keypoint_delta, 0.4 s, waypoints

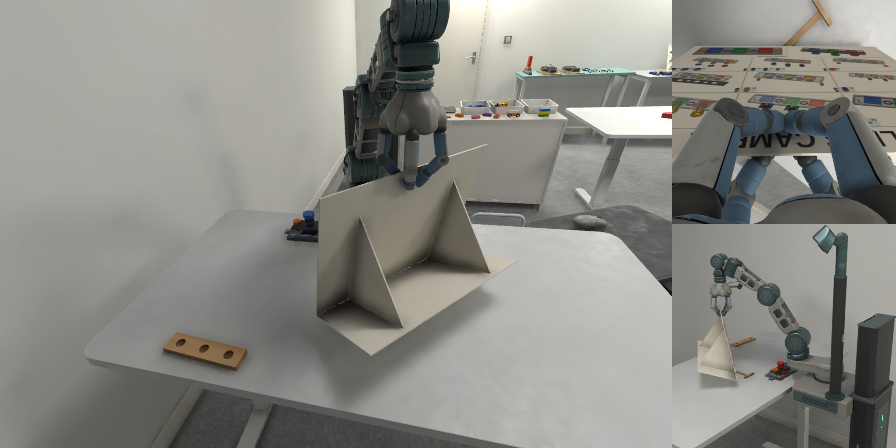R 122 250 561, 0 100 -1, 98 0 -19, 7, tips 0 -11 154, 11 0 153, 0 15 154, -15 0 154. Base. Camera 568, -3 52 86, 100 7 0

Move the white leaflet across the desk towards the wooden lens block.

R407499502508500505492500500t500506496i493500496m501495497r505498497
